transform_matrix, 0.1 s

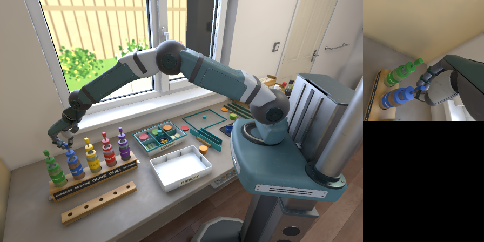R 808 21 1027, 3 -11 -99, 99 17 1, 8, tips 15 36 124, 21 58 125, 4 59 125. Base. Camera 281 555 1518, 9 -84 -53, -99 -11 2
matrix: -0.163 0.986 0.025 0.808 0.980 0.165 -0.111 0.021 -0.114 0.007 -0.993 1.027; gripper: 0.008; thumb: 0.015 0.036 0.124; index: 0.021 0.058 0.125; middle: 0.004 0.059 0.125
base: 0.000 0.000 0.000

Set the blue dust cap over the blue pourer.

matrix: -0.163 0.986 0.025 0.807 0.980 0.165 -0.112 0.022 -0.114 0.006 -0.993 1.026; gripper: 0.000; thumb: 0.016 0.043 0.122; index: 0.020 0.052 0.123; middle: 0.004 0.057 0.124
